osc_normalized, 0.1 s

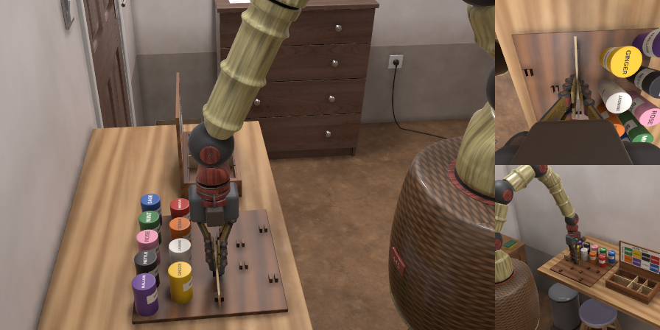R 564 -65 49, 0 1 -100, 100 -4 0, 3. Base. Camera 623 752 809, -12 -83 -54, -99 15 0

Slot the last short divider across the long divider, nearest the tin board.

[0.000, -0.002, 0.030, 0.000, 0.000, 0.000, 1.00, 0.000, 0.000, 0.000]
